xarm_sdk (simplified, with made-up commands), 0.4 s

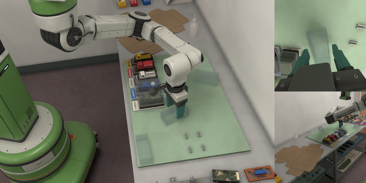R 705 30 59, 0 0 -100, 65 -76 0, 62. Base. Camera 802 -723 935, -22 67 -71, 97 24 -8
arm.set_servo_cartesian([704.7, 29.9, 59.5, -180.0, 0.0, 40.3])
arm.set_gripper_position(559)
base.move(0.0, 0.0, 0.0)

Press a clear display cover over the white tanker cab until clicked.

arm.set_servo_cartesian([704.6, 30.2, 45.6, -180.0, -0.1, 40.2])
arm.set_gripper_position(333)
base.move(-0.1, 0.0, 0.0)
